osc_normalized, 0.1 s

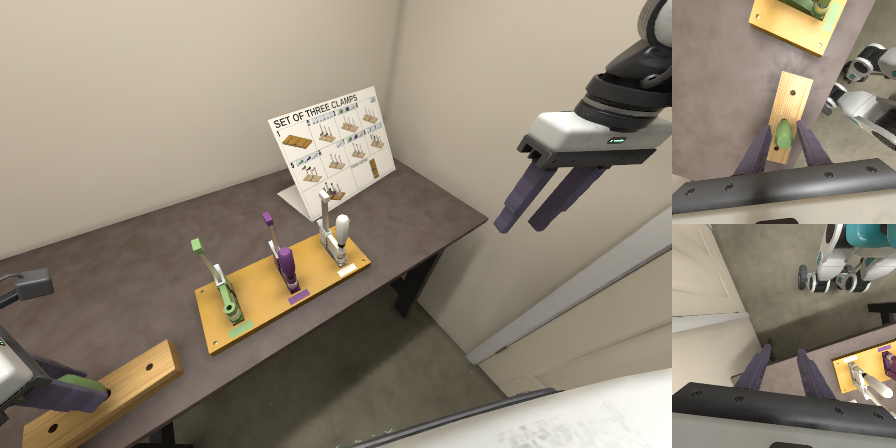R 339 -370 1068, 0 0 -100, 15 99 0, 50. L 295 339 913, 0 0 -100, -64 -77 0, 47. Base. Camera 149 -18 1337, 68 -15 -72, -22 -97 0

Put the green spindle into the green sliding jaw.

[0.000, 0.000, 0.000, 0.000, 0.000, 0.000, 0.22, 0.000, 0.000, 0.000, 0.000, 0.000, 0.000, 1.00, 0.000, 0.000, 0.000]
